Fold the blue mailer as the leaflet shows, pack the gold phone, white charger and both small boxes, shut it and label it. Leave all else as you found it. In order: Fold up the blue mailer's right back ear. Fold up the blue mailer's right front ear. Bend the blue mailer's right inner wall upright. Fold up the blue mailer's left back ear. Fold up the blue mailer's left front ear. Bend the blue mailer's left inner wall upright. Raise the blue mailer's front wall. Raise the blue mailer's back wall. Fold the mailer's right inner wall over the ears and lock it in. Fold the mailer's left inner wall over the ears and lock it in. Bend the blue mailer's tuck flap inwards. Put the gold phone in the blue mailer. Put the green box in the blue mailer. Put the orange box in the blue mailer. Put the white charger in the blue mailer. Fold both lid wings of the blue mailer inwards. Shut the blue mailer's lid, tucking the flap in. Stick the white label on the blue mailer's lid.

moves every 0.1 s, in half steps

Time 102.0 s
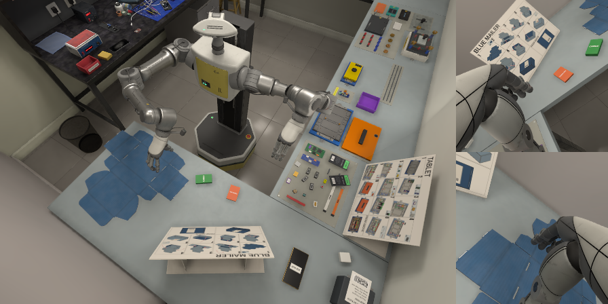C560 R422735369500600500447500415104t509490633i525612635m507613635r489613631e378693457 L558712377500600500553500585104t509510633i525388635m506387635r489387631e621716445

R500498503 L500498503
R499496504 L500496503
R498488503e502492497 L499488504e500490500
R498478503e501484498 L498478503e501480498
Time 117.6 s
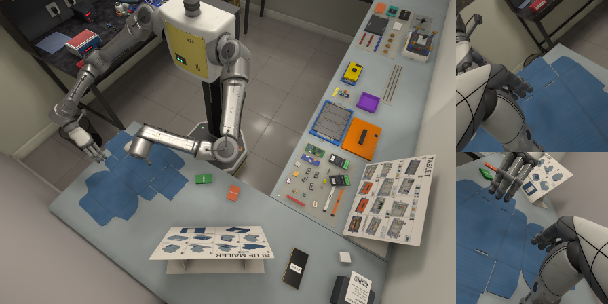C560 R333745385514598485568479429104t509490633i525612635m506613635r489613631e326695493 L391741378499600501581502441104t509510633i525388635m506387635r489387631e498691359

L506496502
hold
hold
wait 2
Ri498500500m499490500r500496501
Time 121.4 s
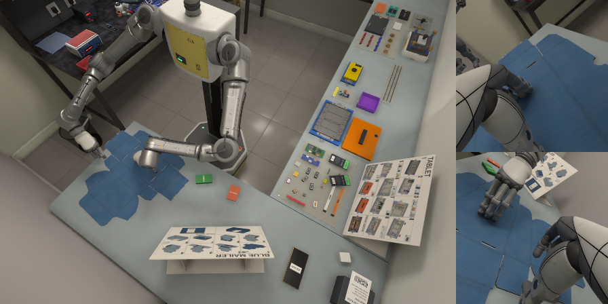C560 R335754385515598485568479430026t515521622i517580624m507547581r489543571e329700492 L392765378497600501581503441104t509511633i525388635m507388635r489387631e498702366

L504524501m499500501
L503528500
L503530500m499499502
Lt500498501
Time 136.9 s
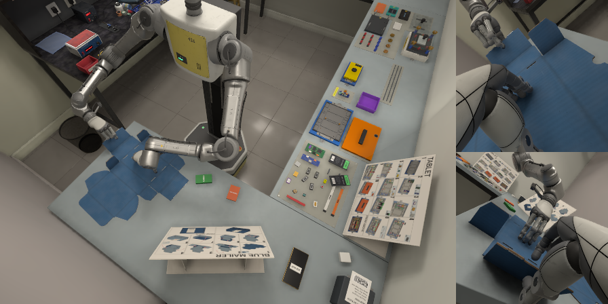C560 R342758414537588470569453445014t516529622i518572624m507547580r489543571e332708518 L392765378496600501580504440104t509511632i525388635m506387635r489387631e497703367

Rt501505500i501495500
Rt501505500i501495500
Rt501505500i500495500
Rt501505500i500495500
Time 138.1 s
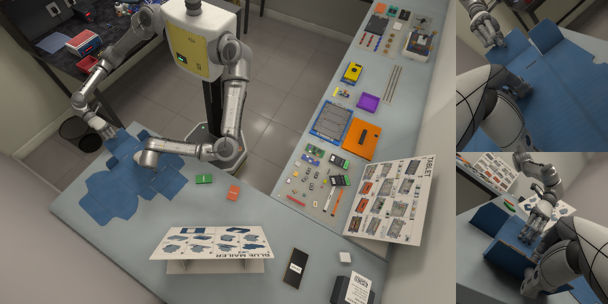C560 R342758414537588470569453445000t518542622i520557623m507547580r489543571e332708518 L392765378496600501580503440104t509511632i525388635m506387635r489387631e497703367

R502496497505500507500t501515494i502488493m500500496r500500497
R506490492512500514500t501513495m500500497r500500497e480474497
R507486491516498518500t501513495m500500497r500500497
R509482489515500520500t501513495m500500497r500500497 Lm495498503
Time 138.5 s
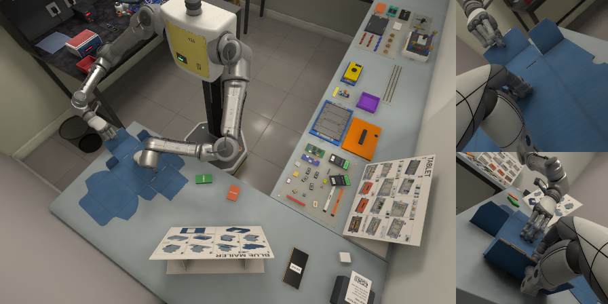C560 R342757413530592477573462443000t519543622i520557623m507547575r489543566e329704518 L392765378496600501580503440104t509511632i525388635m506387635r489387631e497703367

R511476486517500521500t501513495m500500497r500501497
R516466482519500525500t501513494m500500497r500501497
R523458477522500527500t501513494m500500497r500501497 Lm496498502
R530454475522500527500t501513494m500500497
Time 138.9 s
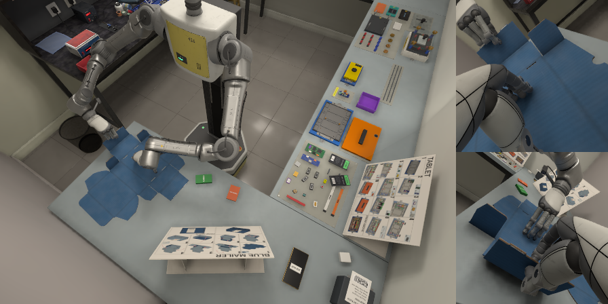C560 R345751411514598489577483439000t519543622i520557623m507547571r489544563e325697514 L392765378496600501580504440104t509511632i525388635m506387636r489387631e497703367

R534456473520500526500t501513494m500500497r500501498
R536460470519500525500t501513494m500501498 Lm496498501
R540464468517500521500t501513494m500501498r500502499
R541468466515500520500t501513494m500501499
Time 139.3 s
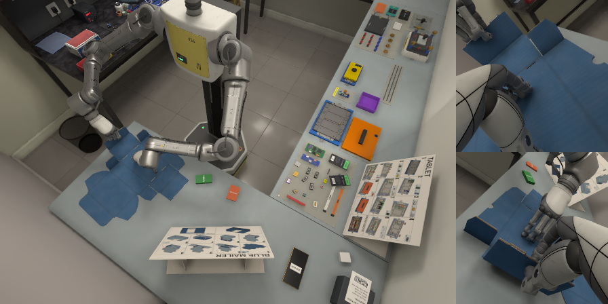C560 R351744406498600501578503438000t519543622i520557623m507548569r489545561e322691503 L392765378496600501580504440104t509511632i525388635m506387636r489387631e497703367

R533478475510500513500t501513494
R515488487505500507500t500513494
Rt500513494
Rt500513494
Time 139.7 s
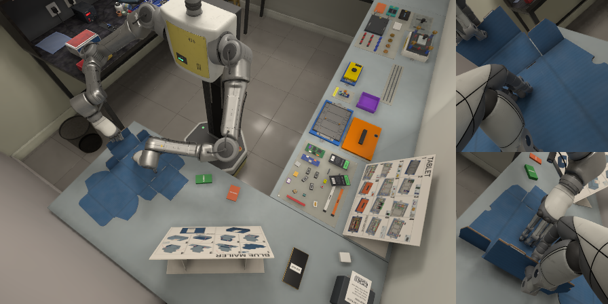C560 R356740403489599508578513438000t519544622i520557623m507548568r489547560e322690497 L392765378496600501580504441104t509511632i525388635m506387635r489387631e497703367

R498500499t500513495 Lm497498501
Rt500510497i501493498m500500501
Rt497497507i499508509m500496514r500496507
R498500499t494478514i499531514m498510546r500496535
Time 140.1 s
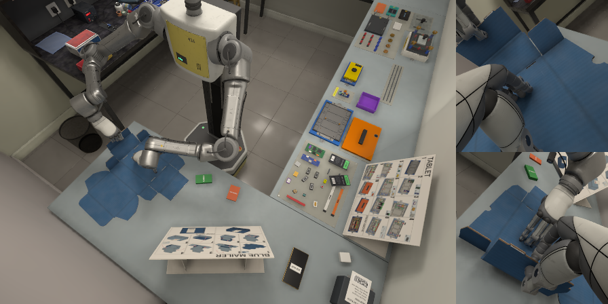C560 R356740403490599508578513438000t518544624i519559626m507546571r489545562e322690497 L392765378496600501580503441104t509511632i525388635m506387635r489387631e497703367

Rt491455511i503540511m498542562r498529565 Lm497499502
Rt493459505i504537504m499561548r497560560
Rt496475499i506525498m501549520r499569532
Rt498485497r502542505
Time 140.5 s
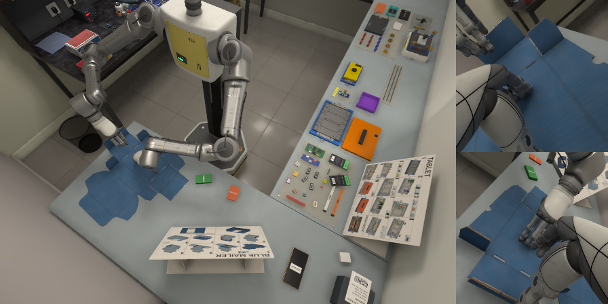C560 R356740403490599508578513438088t510499636i523606637m505600635r487596633e322690497 L392765378496600501580503441104t509511632i525388635m506387635r489387631e497703367

Ri502507499m501513500r502514498
Rr501505499
L503534502
Rr500502500 L503518502
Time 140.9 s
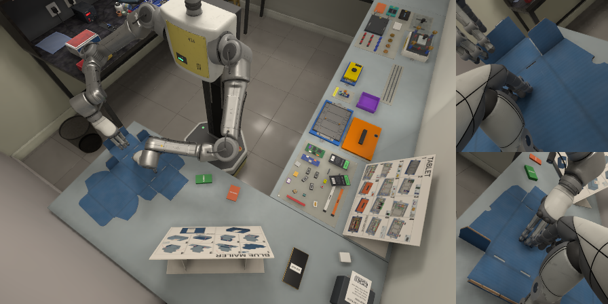C560 R356740403490599508578513438104t509490633i525612635m506613635r489613631e322690497 L392765378496600501580503441104t509511632i525388635m506387635r489387631e497703367

L502492501
R500492500 L501458498m498500502
R503480502 L501422496t500499501
R509476502498498499500 L516414477502496501500t500503500m502501499
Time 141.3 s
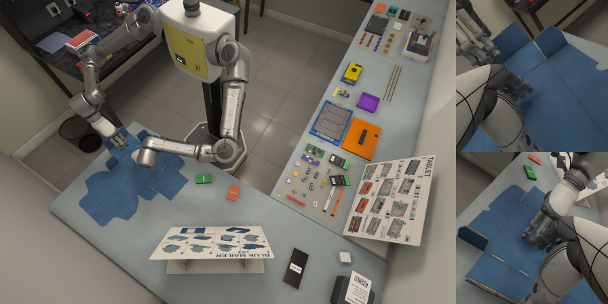C560 R355739402490599508578513438104t509490633i525611635m506613635r489613631e322689497 L391758377498600501581502441103t509507633i525388635m504386637r489387631e498699364

R518484496 L530432452503494505500m503501498
R527496485498498496500 L539454424507490508500t500502500
R536506477497498495500 L542468411507488508500t500501500
R541514474497498495500 L538478403507488508500
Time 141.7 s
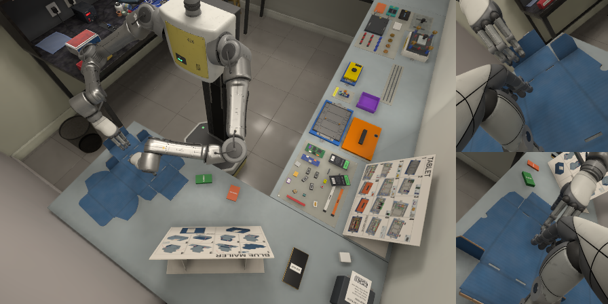C560 R359737400492599506579510439104t509490633i525611635m506613635r489613631e323690494 L397747367494600504583507445104t509510633i525388635m507387635r489387631e507693360

R543516475497498495500 L534484402505488509500
R545516475495498493500 L526494401505488509500
R544514473495498493500 L523502399507488508500
R543514475495498493500 L515506413507490508500
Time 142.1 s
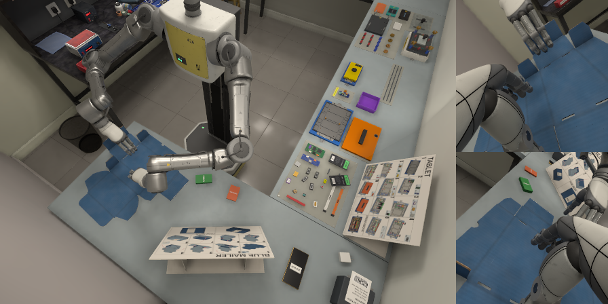C560 R369740394497600503580505440104t509490633i525611635m506613635r489613631e327694489 L403745343487599508587516454104t509510633i525388635m507387635r489387631e510691359

R543514475495498493500 L510504432503492505500
R543516475495498493500 L507502462500496503500
R541514476494498495500 L504498485499498502500
R531510483495500496500
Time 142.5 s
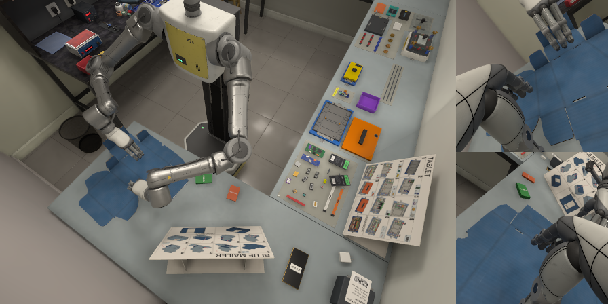C560 R378744388501600500581499442104t509490633i525611635m506613635r489613631e331699484 L405746334483598510588519457104t509510633i525388635m507387635r489387631e509691359

hold
hold
hold
R500498503
